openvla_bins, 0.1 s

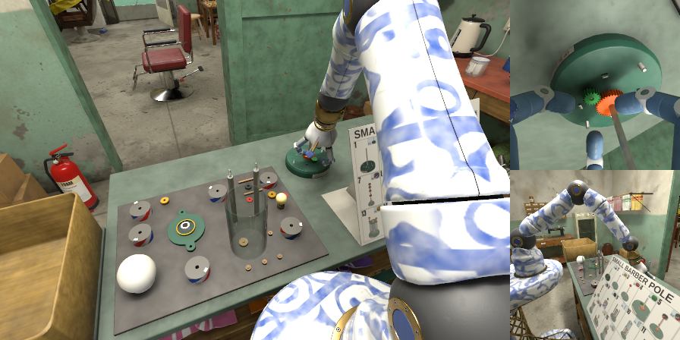R 196 -51 839, 2 51 86, -51 -73 45, 43, tips 0 -30 132, 25 15 132, -25 14 133. Base. Camera 589, -1 -75 -66

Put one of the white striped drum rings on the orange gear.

128 126 125 128 128 128 79 128 128 128 128 128 128 128 128 128 128 128 128
